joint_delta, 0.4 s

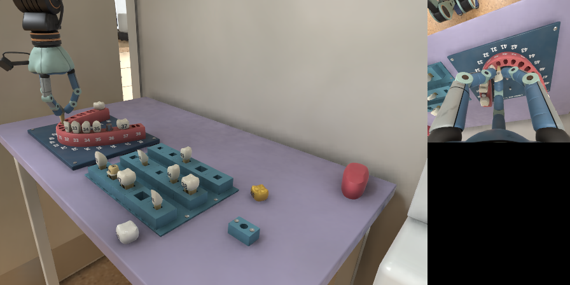R joints -35 14 109 -9 48 -3, 360 250 103, 3 0 -100, 73 69 2, 12, tips 0 -14 146, 12 6 147, -12 7 147. Torso joints 198. Base. Camera 94 -510 335, 68 62 -40, 68 -73 4

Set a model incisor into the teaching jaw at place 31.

R503529518489452521488t500504498i495497498m506497497 B500500500
